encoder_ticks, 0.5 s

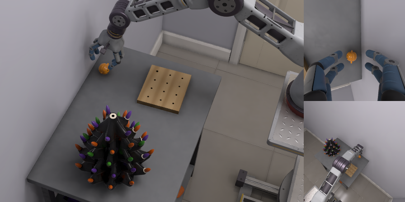R joints -7 54 70 3 40 6, 1058 97 108, 28 6 -96, 96 -3 28, 56, tips 18 -36 147, 18 36 147, -18 36 147, -18 -36 147. Torso joints 385. Camera 486 1271 1545, 18 -58 -79, -93 -35 4
1973,2661,2840,2081,2504,2112,56,18,-36,147,18,36,147,-18,36,147,-18,-36,147,385

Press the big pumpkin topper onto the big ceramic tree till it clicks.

1980,2700,2831,2080,2464,2142,57,18,-36,147,18,36,147,-18,36,147,-18,-36,147,385
